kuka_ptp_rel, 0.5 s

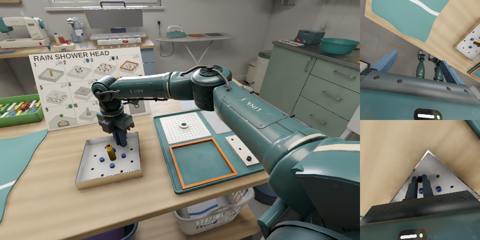R joints 91 18 -102 60 -83 81 -79, 587 -128 22, 0 0 -100, -87 -50 0, 13. L joints 119 44 -98 87 -70 103 -136, 481 244 253, 0 0 -100, 0 -100 0, 110. Torso joints 378. Base. Head -35 36. Camera 102 -50 442, 67 -46 -59, -57 -82 0

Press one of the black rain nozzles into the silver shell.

R: PTP_REL {A1 0.25, A2 0.00, A3 0.11, A4 0.07, A5 0.12, A6 0.32, A7 0.06}
R: GRIP(28.5)
L: PTP_REL {A1 -0.06, A2 0.00, A3 -0.03, A4 -0.01, A5 -0.03, A6 -0.06, A7 -0.03}
